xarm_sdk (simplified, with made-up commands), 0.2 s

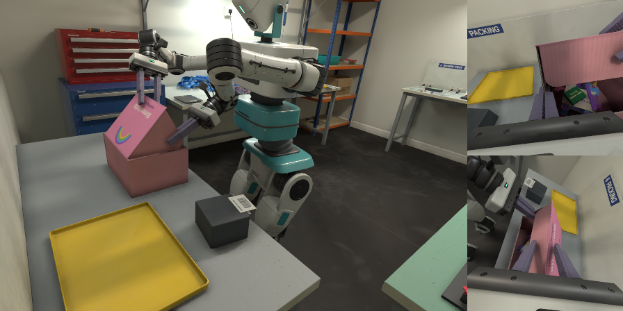R 486 -54 264, 15 62 -77, 93 18 33, 47. L 449 81 170, 85 17 -49, 19 -98 -1, 2. Base. Camera 649 922 519, -42 -81 -42, -90 43 6
right.set_servo_cartesian([486.3, -53.8, 263.9, 156.7, -33.3, 114.2])
right.set_gripper_position(313)
left.set_servo_cartesian([449.2, 81.1, 169.5, -179.3, -60.4, 10.3])
left.set_gripper_position(15)
base.move(0.0, 0.0, 0.0)

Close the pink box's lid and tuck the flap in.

right.set_servo_cartesian([499.0, -52.1, 253.2, 162.1, -33.4, 111.3])
right.set_gripper_position(311)
left.set_servo_cartesian([448.6, 80.8, 169.1, -180.0, -60.2, 10.8])
left.set_gripper_position(0)
base.move(-0.1, 0.0, 0.0)
